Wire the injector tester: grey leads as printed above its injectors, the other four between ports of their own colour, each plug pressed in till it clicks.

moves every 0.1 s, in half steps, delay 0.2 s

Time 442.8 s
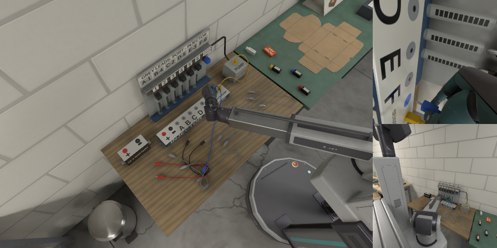C564 R540771430561546564428500569000t517541622i515566623m507532570r492529564l483531556e552736371

hold
R503500500499500499500
R504502499497500497500
hold
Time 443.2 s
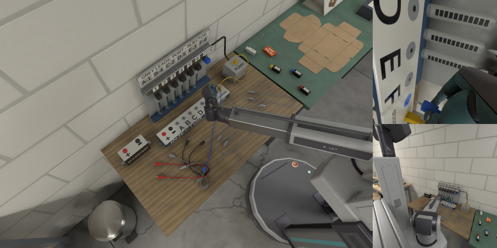C564 R540771430561546564428500569000t517541622i515566623m507532570r492529564l483531556e552736371

hold
hold
R500506503
R501512504501500499500
R503512503
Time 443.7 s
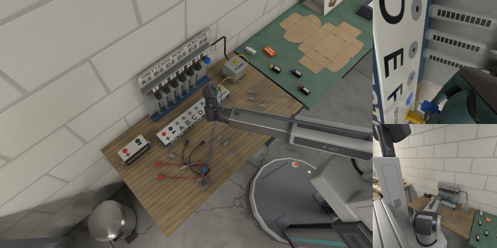C564 R540771429562546564428502569000t517541622i515566623m507532570r492529564l483531556e552735371

R501510501
R501508501
R501508501
R501508501
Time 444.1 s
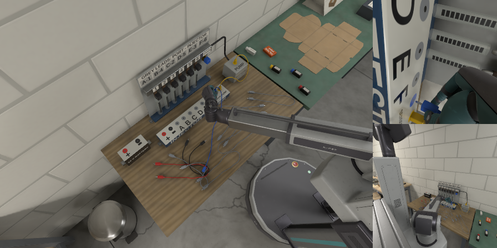C564 R540773429562545564428502569000t517541622i515566623m507532570r492529564l483531556e552738371

R501510501
hold
hold
Rt500510496i501488498
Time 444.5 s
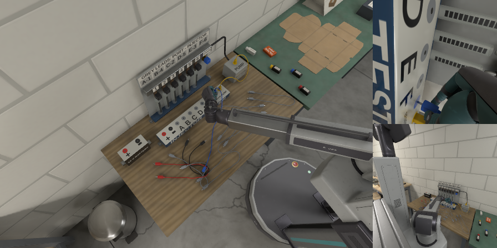C564 R540775429562545564428502569000t517541622i515566623m507532570r492529564l483531556e552739371

Rt501512495i502486497
Rt501517492i503480495r500500499
R503506503499500499500t503526486i505470490m500500501l500500502
R504510501500500497500t505532480i507464485l500500501
